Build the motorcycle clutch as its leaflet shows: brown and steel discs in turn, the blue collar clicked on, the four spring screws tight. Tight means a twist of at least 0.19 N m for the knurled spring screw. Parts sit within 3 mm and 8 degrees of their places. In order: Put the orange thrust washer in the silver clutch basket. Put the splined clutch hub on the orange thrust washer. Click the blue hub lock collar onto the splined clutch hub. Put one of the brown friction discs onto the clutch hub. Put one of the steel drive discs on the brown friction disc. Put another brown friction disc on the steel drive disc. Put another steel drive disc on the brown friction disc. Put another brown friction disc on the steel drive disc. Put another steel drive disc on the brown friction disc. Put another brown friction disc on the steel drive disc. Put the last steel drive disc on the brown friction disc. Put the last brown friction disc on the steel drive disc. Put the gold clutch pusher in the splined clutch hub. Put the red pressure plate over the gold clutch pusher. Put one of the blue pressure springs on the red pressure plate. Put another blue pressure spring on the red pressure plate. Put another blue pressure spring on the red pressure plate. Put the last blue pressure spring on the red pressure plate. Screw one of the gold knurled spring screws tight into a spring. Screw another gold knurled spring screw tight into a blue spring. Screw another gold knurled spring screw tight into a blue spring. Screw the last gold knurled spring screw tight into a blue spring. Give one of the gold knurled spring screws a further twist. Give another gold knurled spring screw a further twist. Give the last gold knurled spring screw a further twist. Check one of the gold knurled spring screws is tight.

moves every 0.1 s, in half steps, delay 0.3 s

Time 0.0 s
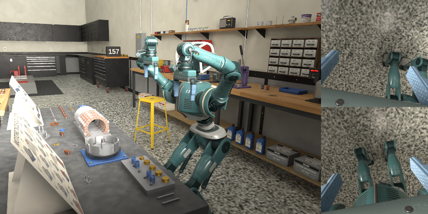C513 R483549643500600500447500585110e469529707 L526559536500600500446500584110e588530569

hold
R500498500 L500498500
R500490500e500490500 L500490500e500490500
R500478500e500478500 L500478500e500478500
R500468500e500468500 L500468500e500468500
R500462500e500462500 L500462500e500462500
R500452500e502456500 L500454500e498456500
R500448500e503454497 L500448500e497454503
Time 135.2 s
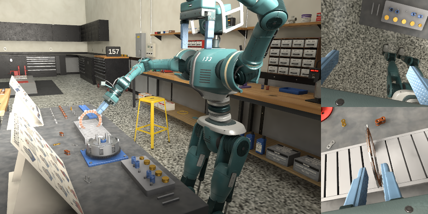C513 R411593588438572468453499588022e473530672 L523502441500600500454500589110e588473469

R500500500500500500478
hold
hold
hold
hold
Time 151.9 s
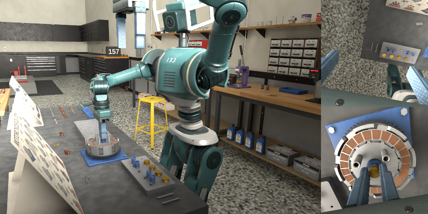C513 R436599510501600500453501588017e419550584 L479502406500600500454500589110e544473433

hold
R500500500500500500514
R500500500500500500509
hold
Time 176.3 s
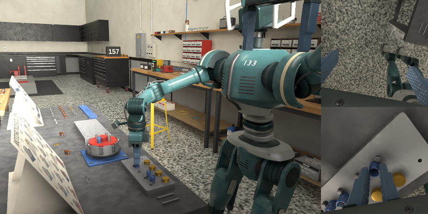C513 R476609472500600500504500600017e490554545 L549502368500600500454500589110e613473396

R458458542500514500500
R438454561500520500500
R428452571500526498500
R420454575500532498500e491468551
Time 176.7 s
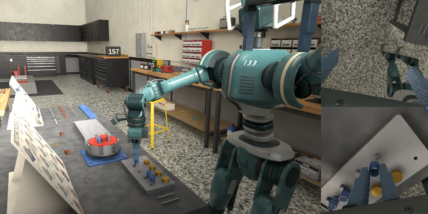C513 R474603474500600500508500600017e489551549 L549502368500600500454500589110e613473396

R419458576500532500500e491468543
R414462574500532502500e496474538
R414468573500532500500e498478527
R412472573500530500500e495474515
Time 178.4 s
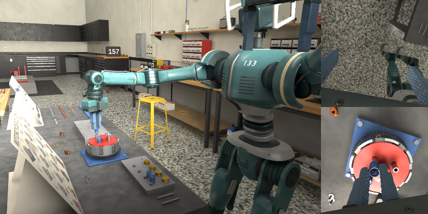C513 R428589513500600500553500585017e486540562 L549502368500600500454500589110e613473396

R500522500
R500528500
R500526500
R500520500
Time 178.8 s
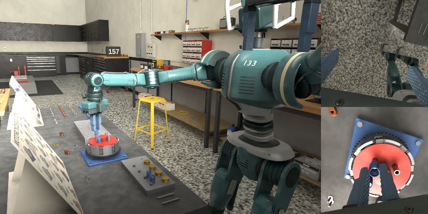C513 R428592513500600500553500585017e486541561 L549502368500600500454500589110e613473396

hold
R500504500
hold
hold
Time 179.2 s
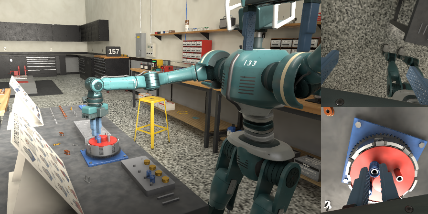C513 R429597513500600500553500585017e486543561 L549502368500600500454500589110e613473396

R498500500500502500514
R498500500500502500507
R500500500500500500500
hold
hold
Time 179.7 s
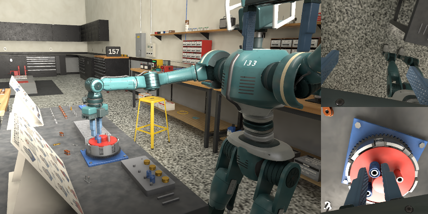C513 R428597513500600500554500584030e486543561 L549502368500600500454500589110e613473396

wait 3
R500486500
R503472495500496500500
R524466472500478500500
R550472448500456500504e498490500
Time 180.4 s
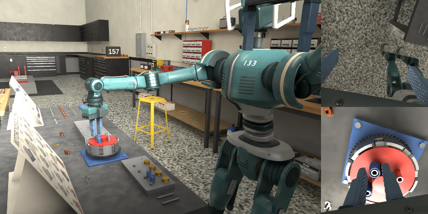C513 R429597513500600500553500585024e486543561 L549502368500600500454500589110e613473396

R572482427500436500500
R582492418500424500500
R589502411500414500500
R589508411502408500500
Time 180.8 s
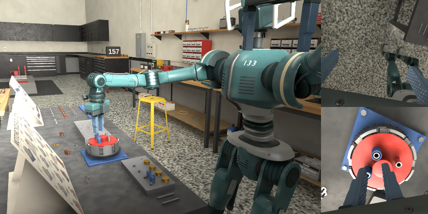C513 R437590504500600500527500596028e486541561 L549502368500600500454500589110e613473396

R587512413502406500500
R586516415500404500500e501502451
R588518415500404500500
R588520415500406500500
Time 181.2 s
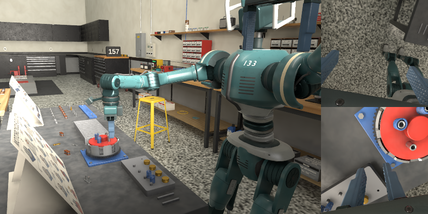C513 R454591487500600501470499595028e486543553 L549502368500600500454500589110e613473396

R586524415500410498500
R584528418500416498500
R577528423500428500500
R566528436500442500500
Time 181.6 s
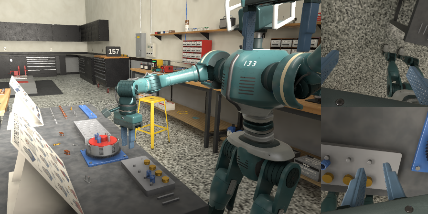C513 R472595469500600501416499554028e488545540 L549502368500600500454500589110e613473396

R540526460500466500500
R518524482500486500500
R505514495498496500500
hold
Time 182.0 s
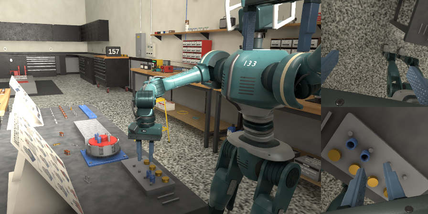C513 R488601453500600501400500506028e492547528 L549502368500600500454500589110e613473396

hold
R498500500
R498502500
R498510500
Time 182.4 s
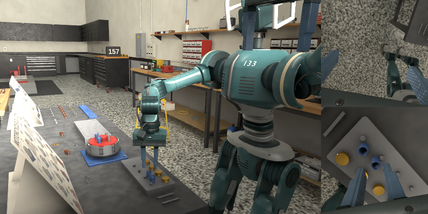C513 R489603453499600500400499504028e492548527 L549502368500600500454500589110e613473396

R496520501
R498526500e502504500
R500524500
R500514500
hold
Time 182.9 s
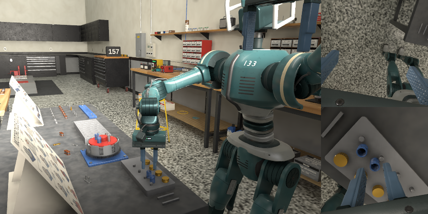C513 R488606453500600500400500504028e493549528 L549502368500600500454500589110e613473396

hold
R500500500500500500472
hold
hold
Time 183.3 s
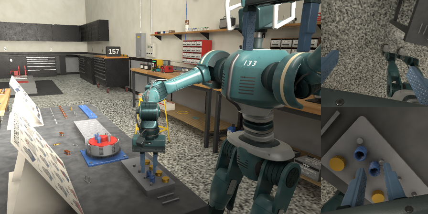C513 R488609453500600500400500504028e493550528 L549502368500600500454500589110e613473396

hold
hold
hold
R500488500
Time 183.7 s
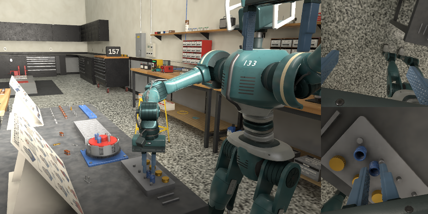C513 R488609453500600500400500504017e493550528 L549502368500600500454500589110e613473396

R497474503
R484458520500504500500
R470450540500506500500
R454444559500512500500
R444444572500518500500
R436448580502524500500
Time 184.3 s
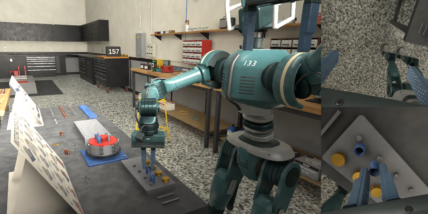C513 R486602455499600500400499506017e490546532 L549502368500600500454500589110e613473396

R434454582502526500500
R433462585500526498500e487474571
R431468585500526500500
R429476586500528500500
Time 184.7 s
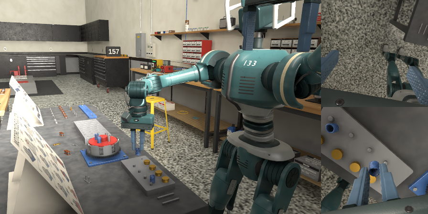C513 R474591471500600500402500520017e486542546 L549502368500600500454500589110e613473396

R427482586502528500500
R427490586502524500500
R429498586500522500500
R438510573500518500500
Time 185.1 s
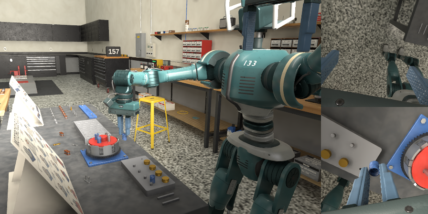C513 R457584492500600500409500541017e485538560 L549502369500600500454500589110e613473396

R453518556500512500500
R474524530500506502500
R490524510
R500516500
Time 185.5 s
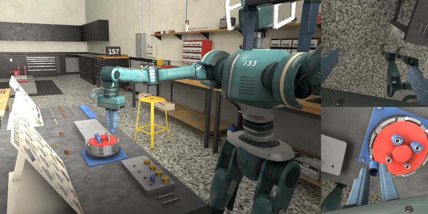C513 R444586507501600500415501553017e486538568 L549502369500600500454500589110e613473396

hold
hold
R500500500
hold
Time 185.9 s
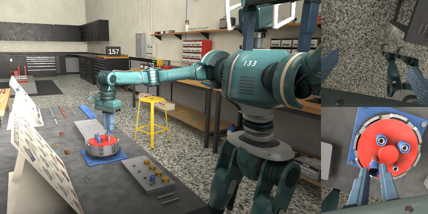C513 R443589508500600500416500554017e487539569 L549502368500600500454500589110e613473396

R500502500
R500506500
R498510500
R498514500e500500500
R500522500e500502500
R500526500
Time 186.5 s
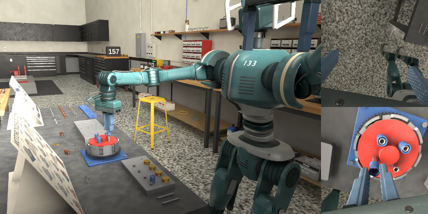C513 R443590508500600500416500554017e487540569 L549502368500600500454500589110e613473396

R500526500
R500520500
hold
hold
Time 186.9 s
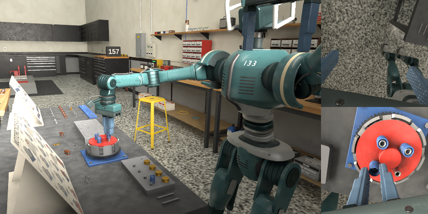C513 R443594509500600500416500554017e487541569 L549502368500600500454500589110e613473396

hold
R500500500500500500514
R500500500500500500507
hold
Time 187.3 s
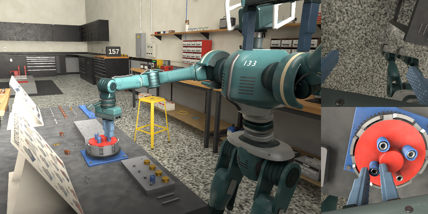C513 R443596508500600500416500554017e487542569 L549502368500600500454500589110e613473396

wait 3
R500488500
R503476495
R520478471
R543492443500498500504
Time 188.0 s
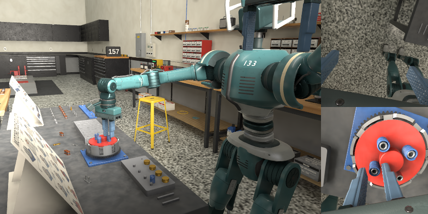C513 R443596508500600500416500554024e487541569 L549502368500600500454500589110e613473396

R559504423500494500500
R565510414500490500500
R567512407500488500500e497506439
R569512407500488500500
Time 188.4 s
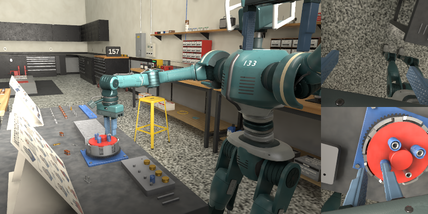C513 R449593500500600500415500553028e486542564 L549502369500600500454500589110e613473396

R570512409500488500500
R570514411500488500500
R570514409500486498500
R572514408500486500500
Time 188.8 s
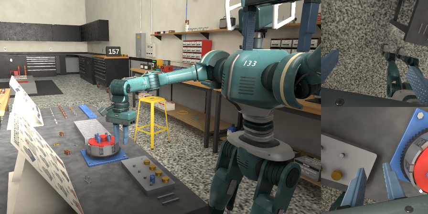C513 R465596479500600501410499544028e486544550 L549502368500600500454500589110e613473396

R570514411500488500500e521504419
R571516413500488500500e526500423
R564514420498490500500
R555512434498492500500
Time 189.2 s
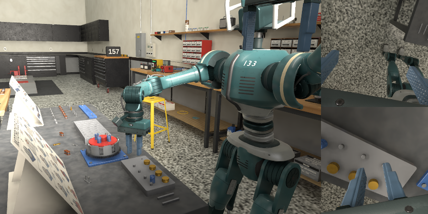C513 R478598461500600501407499536028e490546533 L548502368500600500454500589110e613473396

R532514460
R515516482
R503512495
R500506500
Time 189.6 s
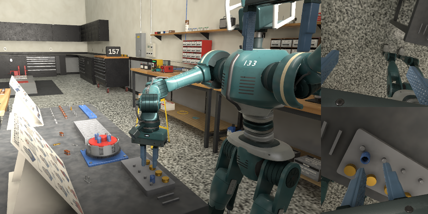C513 R491601446500600500405499530028e495546520 L549502368500600500454500589110e613473396

hold
hold
R498510500
R498520502
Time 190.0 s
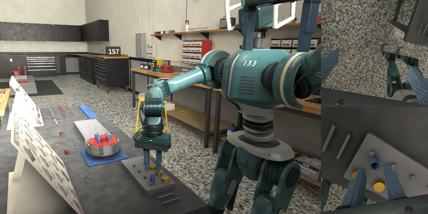C513 R492603445500600500405500530028e496547520 L549502368500600500454500589110e613473396

R500526502
R498524500
R500516500
hold
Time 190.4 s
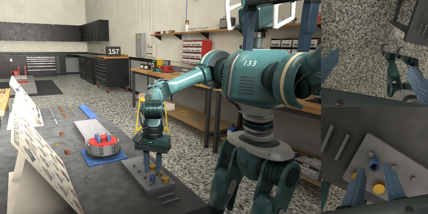C513 R492606445500600500405500530028e496549520 L549502368500600500454500589110e613473396

hold
R500500500500500500472
hold
hold
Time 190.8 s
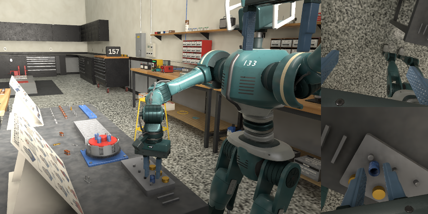C513 R492609445500600500405500530028e497550520 L549502368500600500454500589110e613473396

hold
hold
hold
R500486500
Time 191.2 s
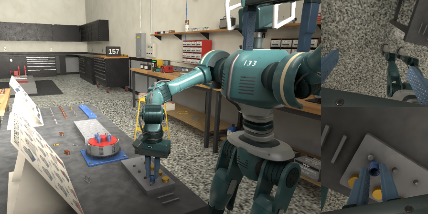C513 R492609445500600500405499530017e497550520 L549502368500600500454500589110e613473396

R497472503
R481464525500506500500
R464464549500514500500
R446462571500520500500
R437462586502524498500e466480579
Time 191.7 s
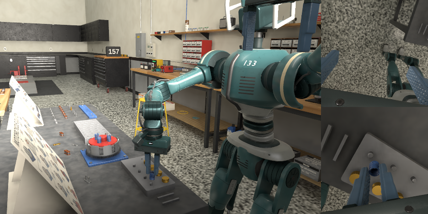C513 R490604447499600500405499531017e495548522 L549502368500600500454500589110e613473396

R433466593502528498500
R433468593500530500500
R432472591500532500500
R433472593502532500500
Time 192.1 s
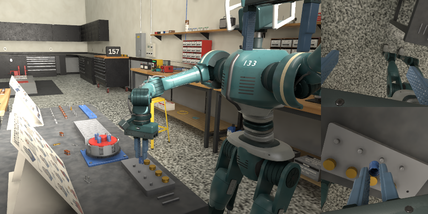C513 R478596464500600500412500547017e488545538 L549502368500600500454500589110e613473396

R431474593502532500500
R431476593500532500500e498482572
R431480593500532500500e501482567
R431482593500532500500e503484561
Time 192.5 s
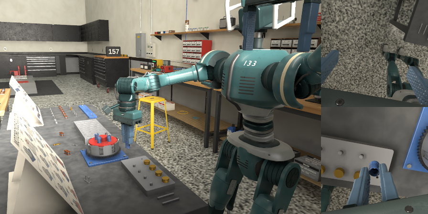C513 R463590484500600500425500567017e486543555 L549502368500600500454500589110e613473396

R431484593502530500500e506486554
R430486591502526500500e506484546
R440494581500522500500
R451504566500516502500
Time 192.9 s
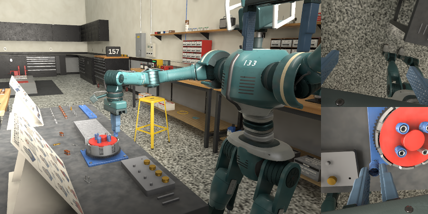C513 R448586504501600500443500582017e487539568 L549502368500600500454500589110e613473396

R473516537500508502500
R490522512
R500516500
hold
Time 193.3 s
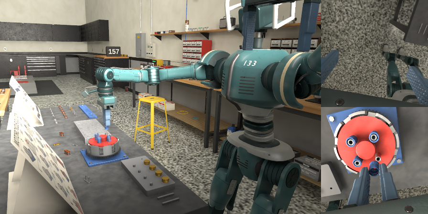C513 R438587518500600500453500588017e488538574 L549502369500600500454500589110e613473396

hold
hold
R500504500
R498508500
R498512500
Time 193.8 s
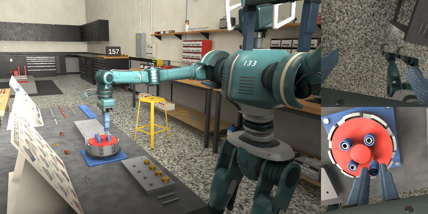C513 R438589518500600500453500588017e488539574 L549502368500600500454500589110e613473396

R500514500
R500522500
R500528500
R500526500
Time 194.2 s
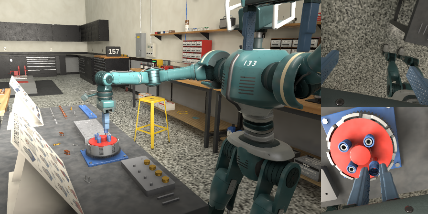C513 R438591518500600500453500588017e488540574 L549502368500600500454500589110e613473396

R500518500
R498510500
hold
hold
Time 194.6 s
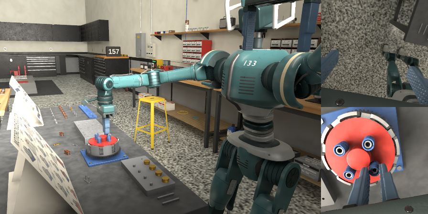C513 R438596518500600500453500588017e488542574 L549502368500600500454500589110e613473396

hold
R500500500500502500515
R500500500500502500507
hold
hold
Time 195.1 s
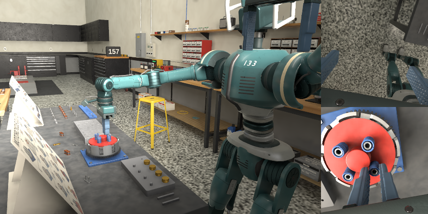C513 R438597518500600500454500589024e488542574 L549502368500600500454500589110e613473396

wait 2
R500488500
R505474497500494500500
R526468478500468500500
R551476460502440500512
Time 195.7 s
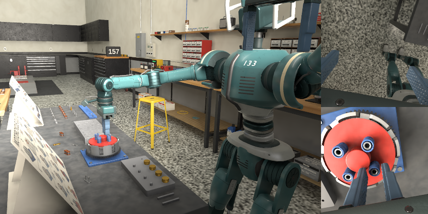C513 R438596518500600500454500589024e488542574 L549502368500600500454500589110e613473396

R564490449502418500500
R568502446500408500500e498500492
R566510448500406500500e497500488
R565514451500406500500e496502482
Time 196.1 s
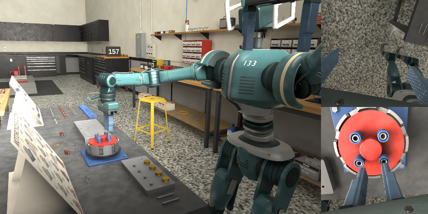C513 R445591512500600501430499571031e488541573 L549502368500600500454500589110e613473396

R561518452500406500500
R559520452500404498500
R559522452502404500500
R559524454500406500500
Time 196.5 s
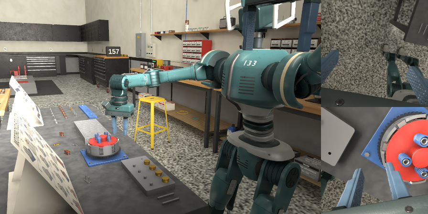C513 R459593501499600501400499509036e487541570 L549502369500600500454500589110e613473396

R563528451500404500500
R563532451500406500500e498508462
R560534450500414500500
R555534455500424500500
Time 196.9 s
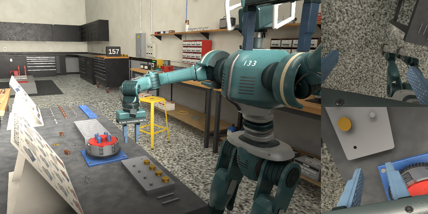C513 R472598491499600500418500443036e487544563 L549502368500600500454500589110e613473396

R541532470500450500500
R518526488500478500500
R505514495500494500500
hold
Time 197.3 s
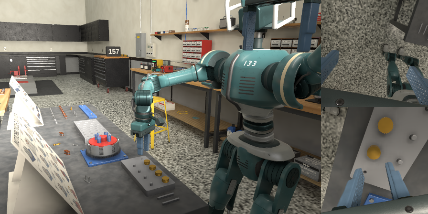C513 R484605481499600500465500406036e487547556 L549502368500600500454500589110e613473396

R500500500
hold
hold
hold
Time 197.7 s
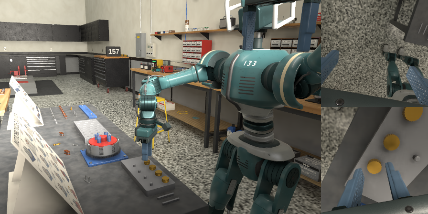C513 R485608480499600501470500404036e487548555 L549502368500600500454500589110e613473396

R498510500
R498522500
R500528500
R500524500
R500514500
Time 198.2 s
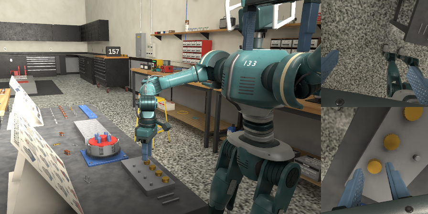C513 R485610480499600501470500405036e488549555 L549502368500600500454500589110e613473396

hold
hold
R500500500498500498464
hold
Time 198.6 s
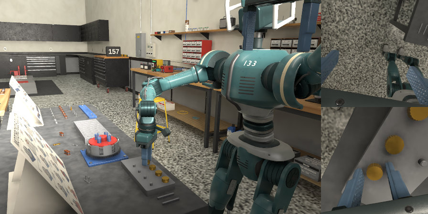C513 R485613480499600501470500405036e488550555 L549502368500600500454500589110e613473396

R500500500500500500500
hold
hold
hold
